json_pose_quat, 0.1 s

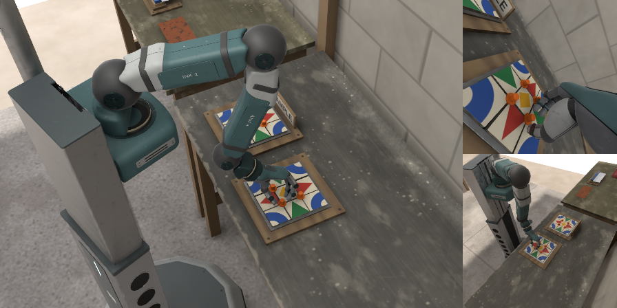R 333 -242 52, -4 -31 -95, 93 -36 7, 25, tips 15 27 124, 25 67 125, 6 68 125. Base. Camera -340 -928 1340, 40 53 -75, 74 -67 -7
{"arm": {"position": [0.333, -0.242, 0.052], "rotation": [0.117, 0.817, 0.554, -0.107], "gripper": 0.025, "thumb": [0.015, 0.027, 0.124], "index": [0.025, 0.067, 0.125], "middle": [0.006, 0.068, 0.125]}, "base": [0.000, 0.000, 0.000]}

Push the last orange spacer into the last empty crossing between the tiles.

{"arm": {"position": [0.319, -0.246, 0.088], "rotation": [0.092, 0.839, 0.528, -0.098], "gripper": 0.036, "thumb": [0.015, 0.021, 0.124], "index": [0.024, 0.073, 0.125], "middle": [0.006, 0.073, 0.125]}, "base": [0.000, 0.000, 0.001]}
